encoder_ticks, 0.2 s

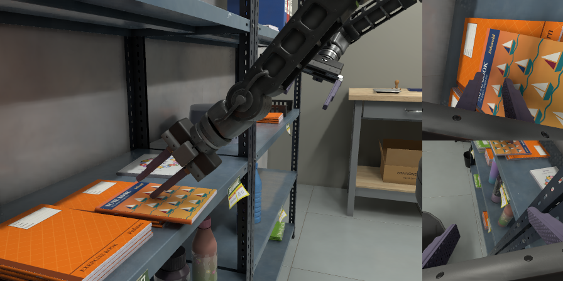R joints 10 -1 -16 114 32 66 42, 452 -240 187, 28 68 -67, 94 -6 34, 110. L joints -26 38 -37 107 -12 -11 103, 699 242 50, 76 4 -65, -65 -4 -76, 32. Torso joints 514. Camera 342 850 291, 34 -92 -21, -94 -35 -1
2167,2038,1869,3348,2418,2795,2530,110,1754,2481,1629,3267,1911,1928,3215,32,514

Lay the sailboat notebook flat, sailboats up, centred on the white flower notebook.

2167,2037,1869,3348,2417,2795,2531,110,1740,2472,1616,3293,1918,1923,3208,34,514
